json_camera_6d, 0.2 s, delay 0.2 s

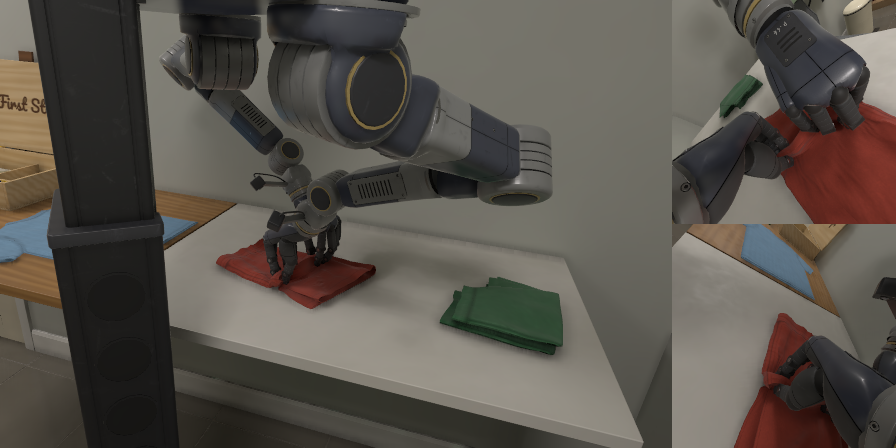R -114 104 913, -7 92 38, -72 -31 61, 2, tips 13 32 124, 21 48 125, 7 50 126, -13 46 121, -28 49 109. L -43 76 992, -1 95 32, -72 -23 65, 1, tips 14 -38 125, 20 -55 126, 1 -52 126, -13 -48 122, -28 -49 109. Base. Camera 462, 7 -93 -37
{"right": {"position": [-0.114, 0.104, 0.913], "rotation": [-0.686, 0.234, -0.689, -0.724, -0.314, 0.614], "gripper": 0.002, "thumb": [0.013, 0.032, 0.124], "index": [0.021, 0.048, 0.125], "middle": [0.007, 0.050, 0.126], "ring": [-0.013, 0.046, 0.121], "little": [-0.028, 0.049, 0.109]}, "left": {"position": [-0.043, 0.076, 0.992], "rotation": [-0.689, 0.226, -0.688, -0.724, -0.232, 0.649], "gripper": 0.001, "thumb": [0.014, -0.038, 0.125], "index": [0.020, -0.055, 0.126], "middle": [0.001, -0.052, 0.126], "ring": [-0.013, -0.048, 0.122], "little": [-0.028, -0.049, 0.109]}, "base": [0.000, 0.000, 0.000]}

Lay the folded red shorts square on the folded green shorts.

{"right": {"position": [-0.114, 0.108, 0.913], "rotation": [-0.687, 0.230, -0.689, -0.723, -0.310, 0.618], "gripper": 0.000, "thumb": [0.020, 0.070, 0.107], "index": [0.018, 0.027, 0.114], "middle": [0.005, 0.038, 0.119], "ring": [-0.012, 0.043, 0.120], "little": [-0.028, 0.050, 0.109]}, "left": {"position": [-0.041, 0.078, 0.993], "rotation": [-0.688, 0.227, -0.690, -0.726, -0.233, 0.647], "gripper": 0.000, "thumb": [0.020, -0.078, 0.103], "index": [0.019, -0.031, 0.115], "middle": [0.005, -0.039, 0.119], "ring": [-0.012, -0.047, 0.122], "little": [-0.028, -0.049, 0.109]}, "base": [0.000, 0.000, 0.000]}
